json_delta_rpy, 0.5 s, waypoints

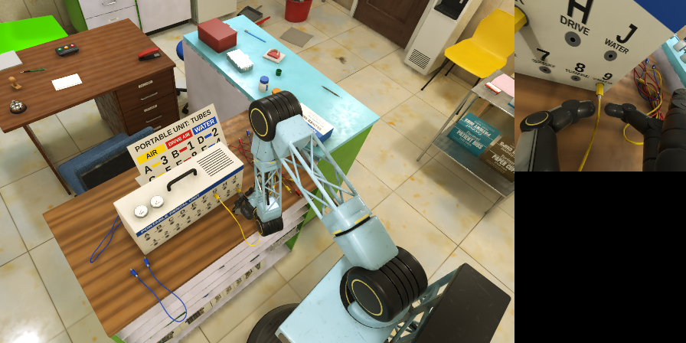R 657 -142 55, 76 -31 -57, -7 -91 40, 13, tips 0 -20 157, 30 121 160, 0 17 159, -30 120 161. Base. Camera 146 449 1303, 36 -47 -80, -70 -71 9

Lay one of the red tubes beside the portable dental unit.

{"arm": {"position": {"x": -4.9, "y": 3.3, "z": 100.2}, "rotation": {"roll": 5.3, "pitch": 19.2, "yaw": 5.7}, "grip": 0.14, "thumb": {"thumb_x": 0.0, "thumb_y": -4.0, "thumb_z": 1.0}, "index": {"index_x": 0.0, "index_y": 1.0, "index_z": -1.4}, "middle": {"middle_x": 0.0, "middle_y": 5.0, "middle_z": 1.0}, "ring": {"ring_x": 0.0, "ring_y": 4.6, "ring_z": -4.3}}, "base": {"forward": -0.1, "left": 0.0, "turn_left": 0.0}}
